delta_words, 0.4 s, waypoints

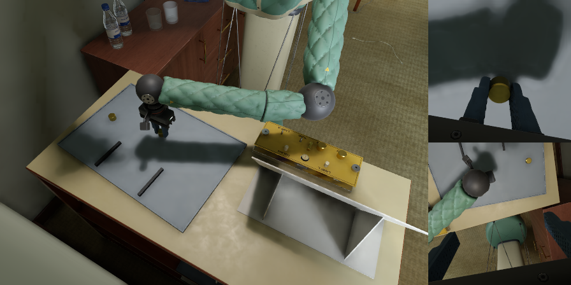R -223 296 665, 0 100 0, -85 0 53, 110. L -183 784 597, 0 100 0, -88 0 47, 26. Camera 1660, 1 82 58, 100 -1 0

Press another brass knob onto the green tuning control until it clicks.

R right 0 tipaway 0 L right 20 up 40 tipaway 0 close 25
